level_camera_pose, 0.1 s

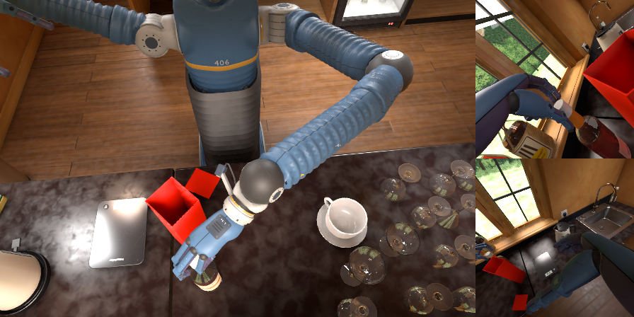R -472 425 529, 64 67 -37, -67 26 -69, 116, tips 15 -27 139, 23 111 142, 6 111 142, -11 111 137. L -115 680 140, -30 91 -29, 66 42 63, 55, tips 15 -6 144, 24 -76 142, 7 -76 142, -9 -31 71. Camera 956, -4 87 50, 100 4 0
R382606382564567463433526431116t500500500i500500500m500500500r500500500 L471670285470591471566542563055t500500500i500500500m500500500r500500500

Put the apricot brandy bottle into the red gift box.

L471672285470591471566542563055
